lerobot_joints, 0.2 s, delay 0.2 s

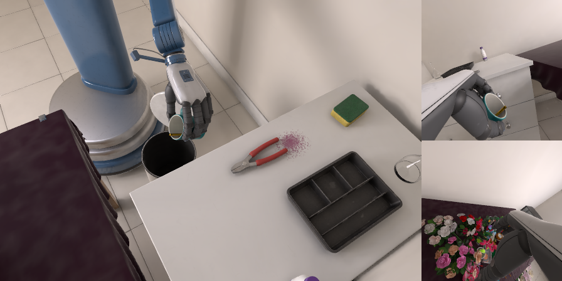R joints 100 15 -98 84 -115 74 -105, 844 71 1156, 0 0 -100, 100 0 0, 136, tips 21 -15 175, 30 148 177, 6 149 178, -18 150 173, -40 147 146. L joints -46 1 33 124 9 -27 39, 330 571 754, 45 3 -89, -58 -76 -31, 69, tips 22 -18 177, 29 -107 178, 6 -109 178, -18 -109 172, -39 -105 155. Torso joints 451. Camera 809 774 1547, -50 -11 -86, -25 97 2
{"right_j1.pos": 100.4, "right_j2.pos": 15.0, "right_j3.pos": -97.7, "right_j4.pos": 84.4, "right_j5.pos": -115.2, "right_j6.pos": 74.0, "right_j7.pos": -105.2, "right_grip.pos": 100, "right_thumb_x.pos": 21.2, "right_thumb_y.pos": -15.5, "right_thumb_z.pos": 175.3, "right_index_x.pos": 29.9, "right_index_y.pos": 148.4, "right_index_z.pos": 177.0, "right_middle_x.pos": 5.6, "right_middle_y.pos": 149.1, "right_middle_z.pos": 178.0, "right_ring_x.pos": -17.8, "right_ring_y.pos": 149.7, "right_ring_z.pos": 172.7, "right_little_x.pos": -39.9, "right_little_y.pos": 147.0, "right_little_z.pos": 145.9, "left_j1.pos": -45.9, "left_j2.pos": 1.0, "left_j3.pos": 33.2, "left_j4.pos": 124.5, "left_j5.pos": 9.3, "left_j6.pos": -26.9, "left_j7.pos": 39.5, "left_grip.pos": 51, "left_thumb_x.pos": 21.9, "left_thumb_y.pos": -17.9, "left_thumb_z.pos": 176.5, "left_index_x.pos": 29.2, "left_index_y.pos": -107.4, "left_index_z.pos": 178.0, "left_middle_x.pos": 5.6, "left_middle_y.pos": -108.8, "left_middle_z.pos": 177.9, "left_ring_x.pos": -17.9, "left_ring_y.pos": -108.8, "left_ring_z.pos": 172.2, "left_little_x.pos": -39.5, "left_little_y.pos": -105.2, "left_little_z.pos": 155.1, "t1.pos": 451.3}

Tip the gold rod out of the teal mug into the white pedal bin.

{"right_j1.pos": 100.4, "right_j2.pos": 15.0, "right_j3.pos": -97.7, "right_j4.pos": 84.4, "right_j5.pos": -115.2, "right_j6.pos": 74.0, "right_j7.pos": -105.2, "right_grip.pos": 100, "right_thumb_x.pos": 21.2, "right_thumb_y.pos": -15.5, "right_thumb_z.pos": 175.3, "right_index_x.pos": 30.0, "right_index_y.pos": 148.4, "right_index_z.pos": 177.0, "right_middle_x.pos": 5.6, "right_middle_y.pos": 149.1, "right_middle_z.pos": 178.0, "right_ring_x.pos": -17.8, "right_ring_y.pos": 149.7, "right_ring_z.pos": 172.7, "right_little_x.pos": -39.9, "right_little_y.pos": 147.0, "right_little_z.pos": 145.9, "left_j1.pos": -46.2, "left_j2.pos": 0.6, "left_j3.pos": 32.9, "left_j4.pos": 124.0, "left_j5.pos": 9.2, "left_j6.pos": -26.3, "left_j7.pos": 39.3, "left_grip.pos": 40, "left_thumb_x.pos": 21.9, "left_thumb_y.pos": -47.9, "left_thumb_z.pos": 171.5, "left_index_x.pos": 28.9, "left_index_y.pos": -90.0, "left_index_z.pos": 174.9, "left_middle_x.pos": 6.0, "left_middle_y.pos": -99.5, "left_middle_z.pos": 175.5, "left_ring_x.pos": -17.7, "left_ring_y.pos": -105.8, "left_ring_z.pos": 171.7, "left_little_x.pos": -39.4, "left_little_y.pos": -105.0, "left_little_z.pos": 155.0, "t1.pos": 451.4}
